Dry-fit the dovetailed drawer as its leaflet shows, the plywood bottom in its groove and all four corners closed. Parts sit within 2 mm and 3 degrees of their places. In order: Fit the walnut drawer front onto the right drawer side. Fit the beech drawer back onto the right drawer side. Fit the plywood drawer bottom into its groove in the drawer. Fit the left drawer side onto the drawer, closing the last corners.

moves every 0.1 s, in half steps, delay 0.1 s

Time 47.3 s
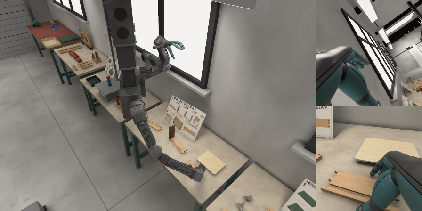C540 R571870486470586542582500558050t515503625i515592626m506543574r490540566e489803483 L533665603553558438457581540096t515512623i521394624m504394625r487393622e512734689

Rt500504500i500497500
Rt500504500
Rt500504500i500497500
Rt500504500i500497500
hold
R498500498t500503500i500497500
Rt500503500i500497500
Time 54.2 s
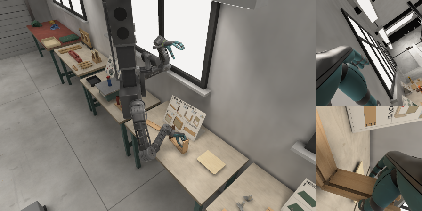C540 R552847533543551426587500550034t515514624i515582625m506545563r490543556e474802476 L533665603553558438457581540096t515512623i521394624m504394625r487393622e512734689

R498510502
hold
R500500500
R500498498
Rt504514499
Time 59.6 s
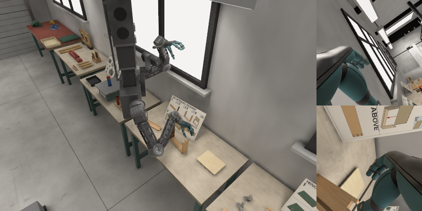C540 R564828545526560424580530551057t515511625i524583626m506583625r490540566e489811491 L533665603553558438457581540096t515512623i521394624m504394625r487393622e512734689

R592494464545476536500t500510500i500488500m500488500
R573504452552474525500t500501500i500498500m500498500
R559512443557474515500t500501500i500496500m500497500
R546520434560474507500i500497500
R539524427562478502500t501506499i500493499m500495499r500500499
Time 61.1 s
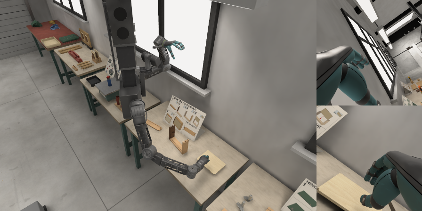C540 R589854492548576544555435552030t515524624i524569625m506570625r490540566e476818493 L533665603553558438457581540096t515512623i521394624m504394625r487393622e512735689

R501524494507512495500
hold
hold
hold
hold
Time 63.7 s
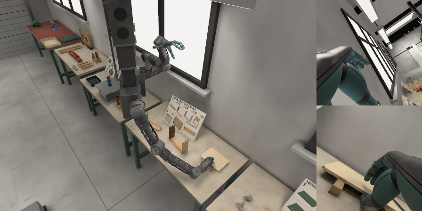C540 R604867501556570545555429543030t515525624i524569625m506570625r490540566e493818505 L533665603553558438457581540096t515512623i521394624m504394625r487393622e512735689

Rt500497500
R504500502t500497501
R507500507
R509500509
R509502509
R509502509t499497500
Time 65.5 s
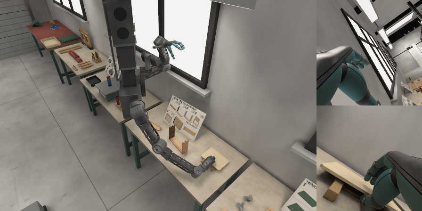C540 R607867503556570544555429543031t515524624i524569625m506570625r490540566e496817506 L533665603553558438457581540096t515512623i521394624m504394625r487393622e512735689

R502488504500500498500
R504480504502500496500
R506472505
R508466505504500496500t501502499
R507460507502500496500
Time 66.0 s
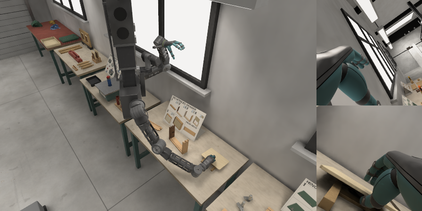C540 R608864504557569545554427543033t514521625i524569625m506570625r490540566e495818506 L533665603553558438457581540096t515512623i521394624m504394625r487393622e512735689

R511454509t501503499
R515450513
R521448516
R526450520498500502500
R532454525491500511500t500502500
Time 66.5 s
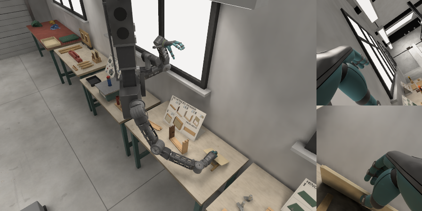C540 R611852507558568546553426542031t515523624i524569625m506570625r490540566e493819506 L533665603553558438457581540096t515512623i521394624m504394625r487393622e512734689

R537460530484500521500
R541466532480500526500 L502500500
R545472536479500528500
R547478536480500526500
R541484532480500522500
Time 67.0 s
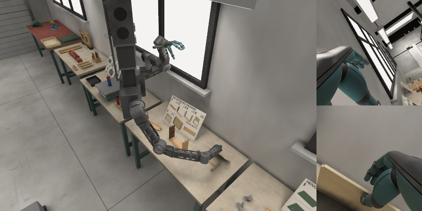C540 R620843514545582536564443551030t515524624i524569625m506570625r490540566e498814503 L533665603553558438457581540096t515512623i521394624m504394625r487393622e512735689

R525492516487500515500
R508498505495500506500
hold
Rt500499500
hold
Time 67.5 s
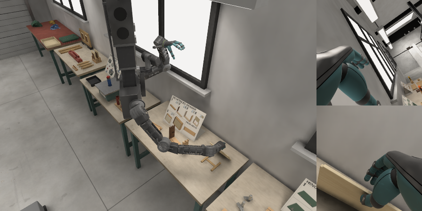C540 R625841518535589528570455556030t515525624i524569625m506570625r490540566e505808503 L533665603553558438457581540096t515512623i521394624m504394625r487393622e512735689

R500500502500500500500t500505500i500495500m500496500
R502500502498500504500t500505500
R502498504495498506500t500505500i500495500m500496500
R504496504495498506500t500505500i500495500m500496500
R504498504493498505500t500505500i500495500m500496500
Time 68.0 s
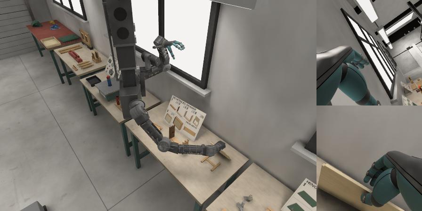C540 R625841518533590527570457556023t515528625i524565625m506566625r490540566e506807503 L533665603553558438457581540096t515512623i521394624m504394625r487393622e512735689

R504500504493498507500t500505500i500495500m500496500
R504498502495496508500t500505500i500495500m500496500
R502498500498498504500t500505500i500495500m500496500
Rt500506500i500495500m500496500
Rt500506500i500495500m500496501
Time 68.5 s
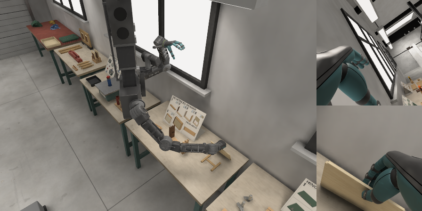C540 R626841519528593524571463560010t515534625i524557626m506560625r490540566e509805503 L534665603553558438457581540096t515512623i521394624m504394625r487393622e512735689

Ri500494500m500496501
Rt500500499i499499499m500495500
Ri499500499m500494499
Rt500509497i499496498m500498498r500500499
Rt501515496i499493498m500498498r500500497
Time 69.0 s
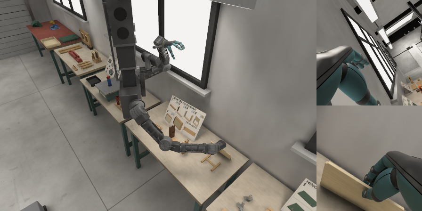C540 R626841519528593524571463560004t515535625i524554626m506554626r490540566e509805503 L533665603553558438457581540096t515512623i521394624m504394625r487393622e512735689

Rt501516496
Rt501513496m500497498r500500497
Rt501512497i498492498r500500497
Rm499495498
Rm499496498r500500497
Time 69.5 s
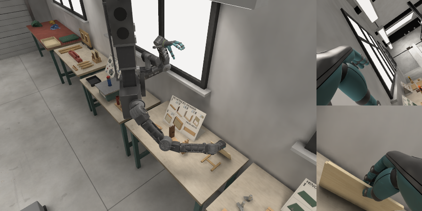C540 R626841519528593524571463560002t515538625i524554626m507555625r490541563e509805503 L533665603553558438457581540096t515512623i521394624m504394625r487393622e512735689

hold
Rt502513496m500497499r500501497
hold
Ri498493497r500501497
R502492502495500506500t503518494i497491496m500495498r500501498
R504482504489500513500t503519493m500494497
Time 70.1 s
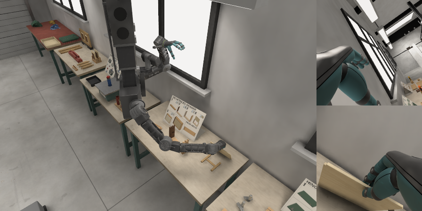C540 R626841519528593524571463560002t515537625i524553626m506555625r490542558e509805503 L533665603553558438457581540096t515512623i521394624m504394625r487393622e512735689

R506464505482500520500i498490496r500501499
R506452503478500526500i498490496
R506440503477500528500t503517494
R506430503478500526500
R495436506486500517500
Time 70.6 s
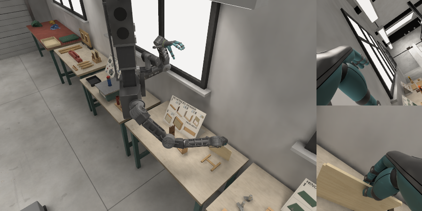C540 R626832519511599510576486564001t515539625i524553626m507556626r490543556e516796503 L533665603553558438457581540096t515512623i521394624m504394625r487393622e512735689

R483454508496500504500e492490479
R458482520505500494500
R435498532509500491500
R416508544509498491500
R409506550509498491500
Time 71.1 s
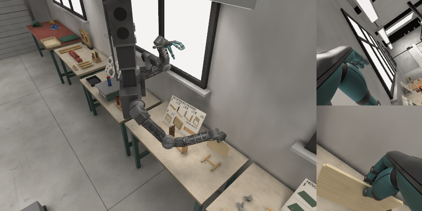C540 R619823523508600506576490564001t515539625i524553626m507556626r490543556e511796497 L534665603553558438457581540096t515512623i521394624m504394625r487393622e512735689

R407502550
R407494550504500496500
R407486550
R409478550502498502500
R417474547500498504500
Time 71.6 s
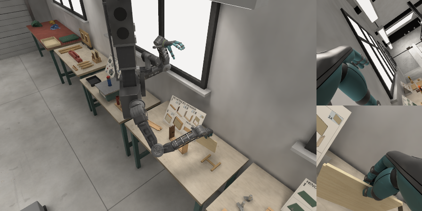C540 R596823535513599510576484563001t515539625i524553626m507556626r490543556e491805486 L533665603553558438457581540096t515512623i521394624m504394625r487393622e512735689

R428474542497500506500
R445484531497500506500t504517494i497489495
R462496521498498504500
R481502510
R493502505500500502500
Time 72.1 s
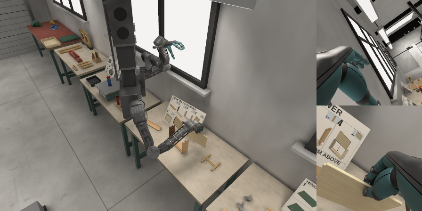C540 R579818544510599508576488564001t515539625i524553626m507556626r490543556e484804482 L533665603553558438457581540096t515512623i521394624m504394625r487393622e512735689

R500500502500500502500
hold
hold
R500494498 L500496500
R500484498e500490502 L500486500e500486500
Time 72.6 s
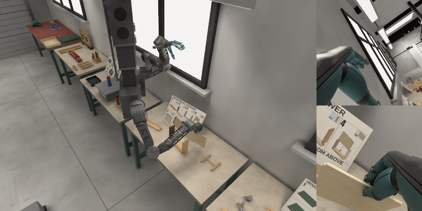C540 R578819545509599508576489564001t515539625i524553626m507556626r490543556e484804482 L533665603553558438457581540096t515512623i521394624m504394625r487393622e512735689

R502470500e500474502 L500472500e500472500
R502458500e500460502 L498458500e500458500
R500450500e502454500 L500450500e500450498
R500446500t505517494i497488495e502452498 L500446500e498448498
R500450500e502454498 L500450500e498452498
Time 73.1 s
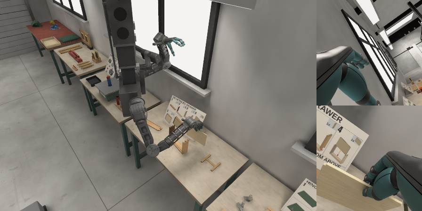C540 R578811545509599508576489564001t515539625i524553626m507556626r490543556e484797482 L533657603553558438457581540096t515512623i521394624m504394625r487393622e511727688

R500454500e502458500 L500454500e500456500
R500456500e500458500 L500458500e500458500
R500458500e500458500 L500460500e500460502
R500458500e500458500 L500460500e500460500
R500460500e498460500 L500460500e500460500
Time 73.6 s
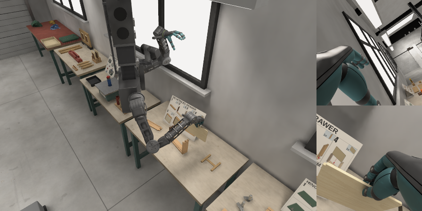C540 R578799545509599508576488564001t516538625i525553626m507556626r490543556e485786482 L533645603553558438457581540096t515512623i521394624m504394625r487393622e511715688

R500458500e498458500 L500460500e500460500
R500458500e500458500 L500458500e500458500
R500458500e500458500 L500458500e500458500
R500458500e500458500 L500458500e500458500
R500458500e500458500 L500458500e500458500
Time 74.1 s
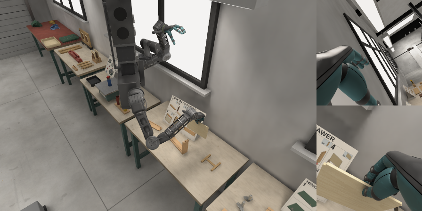C540 R578788545509599508576489564001t516538625i525553626m507556626r490543556e485776482 L533634603553558438457581540096t515512623i521394624m504394625r487393622e511704688

R500460500e498458500 L500460500e500460500
R500468500e496460502 L500468500e502466504
R500482500e496472502 L502482500
hold
R500498500 L500500500
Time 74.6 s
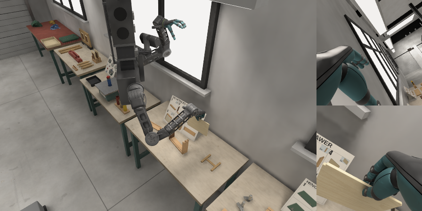C540 R578780545509599508576489564001t516539625i525553626m507556626r490543556e484766482 L533626603553558438458581540096t515512623i521394624m504394625r487393622e512695689

hold
hold
hold
B497503495
Rt506517494i496487495 B492513481
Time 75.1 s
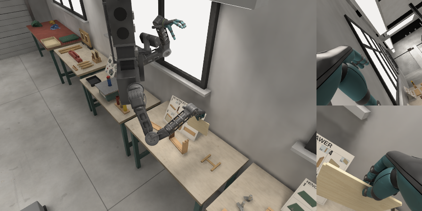C540 R578780545509599508576489564001t516538625i525553626m507556626r490543556e484766482 L533626603553558438457581540096t515512623i521394624m504394625r487393622e512695689

B485527463
R498502504 B479536449
R496502502 B476537447
B479529457
B487516476
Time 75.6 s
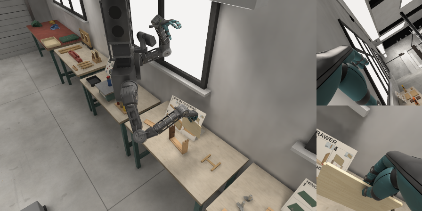C540 R560780539509599507583489554001t516538625i524553626m507555625r490543556e459766488 L524626602545558432463581545096t515512623i521394624m504394625r487393622e513695690

hold
hold
hold
hold
hold
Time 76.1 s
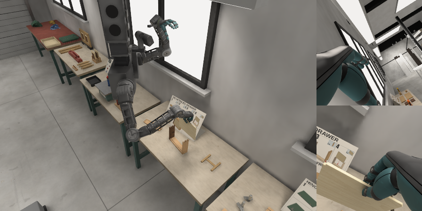C540 R554779537510599506585488551001t516538625i524553626m507555625r490543556e451766491 L520626602542558430465581546096t515512623i521394624m504394625r487393622e513695690

hold
R489510511500500502500m499494498
R474520522498500504500
R454530538495500506500
R443532547495500508500
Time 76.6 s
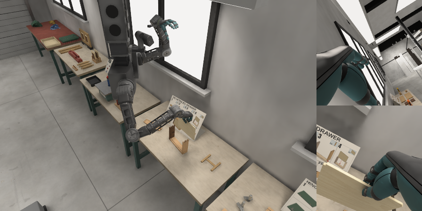C540 R552782540508599506585490551001t516538625i524553626m507556626r490543556e450766491 L520626602542558430465581546096t515512623i521394624m504394625r487393622e513695690

R439530553495500510500
R443526549495498510500
R459524536495498508500
R476522522495500506500
R489514509498500504500
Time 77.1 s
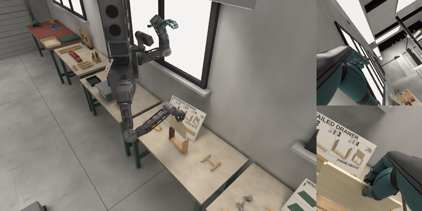C540 R538789551502600501586498552001t516538625i524553626m507555626r490543556e444768491 L520626602542558430465581546096t515512623i521394624m504394625r487393622e513695690

R498506502
hold
Rt505516494
hold
hold
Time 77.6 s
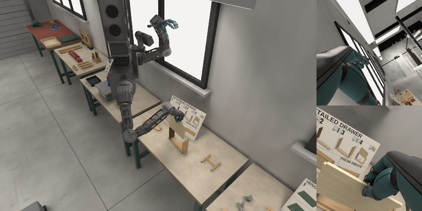C540 R537791552500600500586500552001t516538625i524553626m507555626r490543556e444769492 L520626602542558430465581546096t515512623i521394624m504394625r487393622e513695690

hold
R502498500
hold
hold
hold
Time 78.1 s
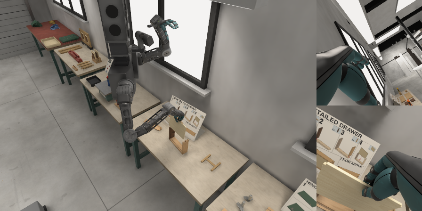C540 R537791552500600500586500552001t516538625i524553626m507555626r490543556e444769492 L520626602542558430465581546096t515512623i521394624m504394625r487393622e513695690

Ri497488495r500498501
Ri498492497m499495498
hold
Rr500498501
Rt504516495
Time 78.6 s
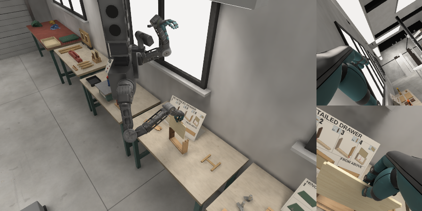C540 R537791552500600500586500552001t516538625i525553626m506555626r490541557e444769492 L520626602542558430465581546096t515512623i521394624m504394625r487393622e513695690

hold
hold
hold
hold
R502502500500502500500
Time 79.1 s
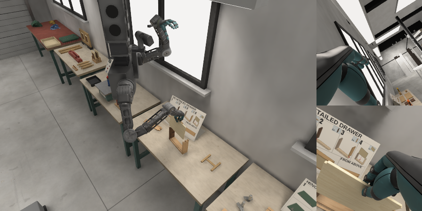C540 R537791552500600500586500552001t517538625i525554626m506555626r490539558e444769492 L520626602542558430465581546096t515512623i521394624m504394625r487393622e513695690

R502504500498504500500
R502508502496504498500
R502508502496506498500
R502510502496506498500
R502508500496504498500
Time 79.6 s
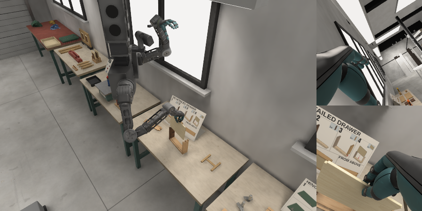C540 R537793552501600498587500548001t517538625i525554626m506555626r490539558e444769492 L520626602542558430465581546096t515512623i521394624m504394625r487393622e513695690

R502506500498502498500
R502502500
R502500500500502500500
hold
R500500500
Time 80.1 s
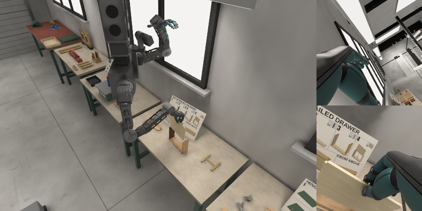C540 R538794552502600496588500547001t517538625i525554626m506555626r490539558e444770493 L520626602542558430465581546096t515512623i521394624m504394625r487393622e513695690

hold
hold
hold
hold
hold
R500502502498498500500
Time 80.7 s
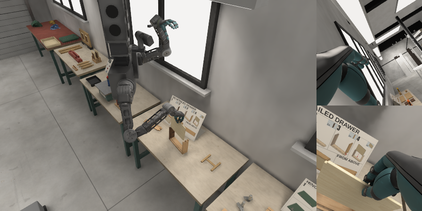C540 R538794552502600496588500547001t517538625i525554626m506555626r490539558e444770493 L520626602542558430465581546096t515512623i521394624m504394625r487393622e513695690

R500508502
R500510500
R500512500
R500512500
R500512500
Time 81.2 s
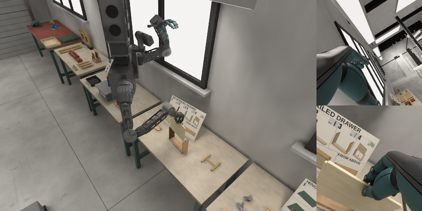C540 R538796552502600495588500547001t517538625i525554626m506555626r490539558e443771493 L520626602542558430465581546096t515512623i521394624m504394625r487393622e513695690

R500512500
R500512500
R500512500
hold
R500502500
